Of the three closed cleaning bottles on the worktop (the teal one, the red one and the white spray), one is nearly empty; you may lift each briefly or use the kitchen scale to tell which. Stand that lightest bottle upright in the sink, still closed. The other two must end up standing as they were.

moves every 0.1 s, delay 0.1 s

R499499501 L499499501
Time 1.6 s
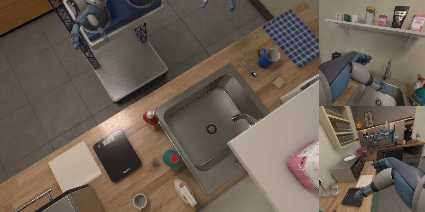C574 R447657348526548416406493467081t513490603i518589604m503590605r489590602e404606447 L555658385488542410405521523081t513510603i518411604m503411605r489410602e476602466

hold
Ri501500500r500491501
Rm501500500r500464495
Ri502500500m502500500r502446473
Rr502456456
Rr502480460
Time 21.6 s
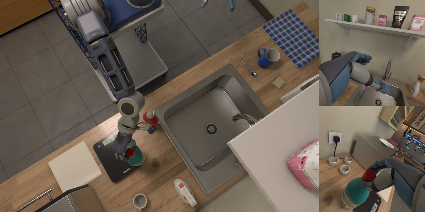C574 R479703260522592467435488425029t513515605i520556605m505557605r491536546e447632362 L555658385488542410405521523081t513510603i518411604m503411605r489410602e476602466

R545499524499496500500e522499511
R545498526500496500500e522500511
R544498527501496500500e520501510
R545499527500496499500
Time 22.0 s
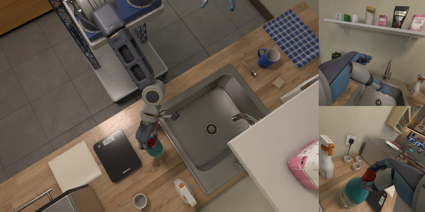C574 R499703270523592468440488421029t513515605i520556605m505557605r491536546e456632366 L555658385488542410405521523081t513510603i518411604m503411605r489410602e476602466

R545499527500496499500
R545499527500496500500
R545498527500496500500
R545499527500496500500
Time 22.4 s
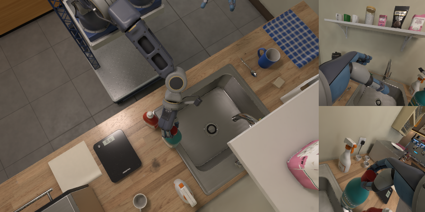C574 R520703282526592469444488418029t513515605i520556605m505557605r491536546e464634370 L555658385488542410405521523081t513510603i518411604m503411605r489410602e476602466

R545499527500496500500
R544503527500496500500
R541510526500497500500
R532524520499498500500
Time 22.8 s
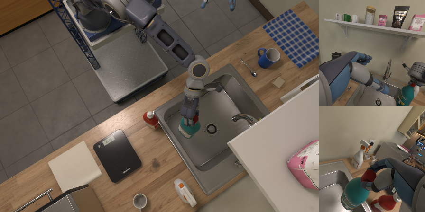C574 R540704293527592471449488415029t513515605i520556605m505557605r491536546e474638374 L555658385488542410405521523081t513510603i518411604m503411605r489410602e476602466

R522538514
R511546507500499499500
R503548503
R499545501e513522498
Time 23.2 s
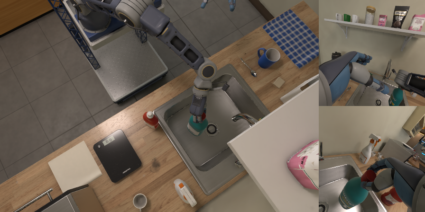C574 R549722298528592471451488414029t513515605i520556605m505557605r491536546e483648374 L555658385488542410405521523081t513510603i518411604m503411605r489410602e476602466

R499541501
R499537501
R499533500 L499499501
R499528501
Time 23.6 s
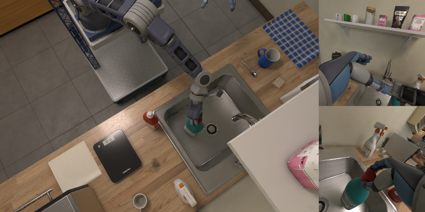C574 R549741298528592472451488414029t513515605i520556605m505557605r491536546e488658373 L555658385488542410405521523081t513510603i518411604m503411605r489410602e476602466

R499524501
R499521501
R499517501
R499512501
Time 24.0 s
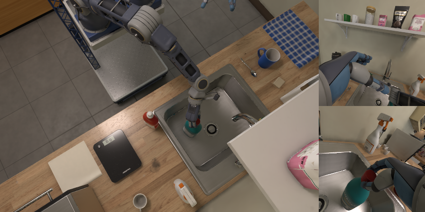C574 R549752298528592472451488414029t513515605i520556605m505557605r491536546e491666372 L555658385488542410405521523081t513510603i518411604m503411605r489410602e476602466

R499509501
hold
hold
R499500501
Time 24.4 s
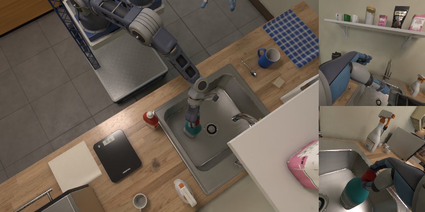C574 R549755298528592471451488414029t513515605i520556605m505557605r491536546e491669371 L555658385488542410405521523081t513510603i518411604m503411605r489410602e476602466

hold
Rt501514498i499495499m500492497
Rt500505500i500498500m500497499
Rt500499500i500501500m500501500
Rt500497500i500503500m500503500
Rt500495500i500505500m500505500
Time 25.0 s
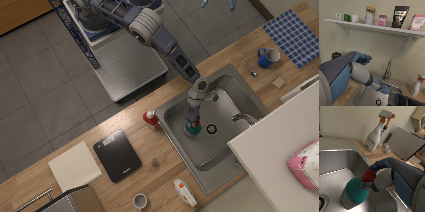C574 R549755298528592471451488414031t513514605i520557605m505558606r491536546e491669371 L555658385488542410405521523081t513510603i518411604m503411605r489410602e476602466

Rt500492500i500513500m500513500r500499504
Rt500495500i500510500m500510500r500497505
Rt500499500r500498506
R499497501t500498500i500506500m500505500r500499505
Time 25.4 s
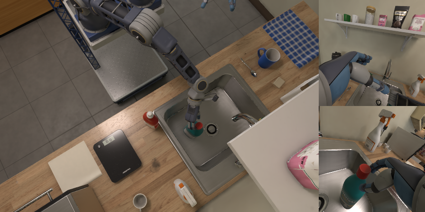C574 R549755298528592471451488414048t513507605i520567605m505568606r491535549e491669371 L555658385488542410405521523081t513510603i518411604m503411605r489410602e476602466

R497489503t500488500i500514500m500514500r500500504
R495479505
R492470508
R489465511
